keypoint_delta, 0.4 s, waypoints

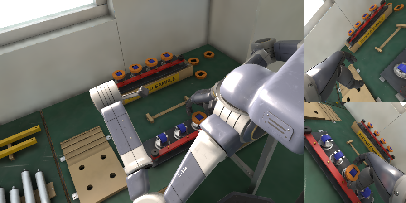R 126 685 648, -1 100 0, -79 -1 62, 64, tips 15 7 124, 24 87 126, 7 86 126, -10 40 66, -21 39 59. L -165 607 578, 0 100 0, 26 0 -97, 66, tips 15 -6 125, 24 -87 126, 6 -88 125, -10 -40 66, -22 -39 60. Base. Camera 760, -6 68 73, 100 8 0

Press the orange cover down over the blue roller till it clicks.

R500513500492499507509499494t500508500i500496499m500498500r500501501l500500500 L500500500499500504502500495t500500500i500501500m500501500r500500500l500500500 B500500500
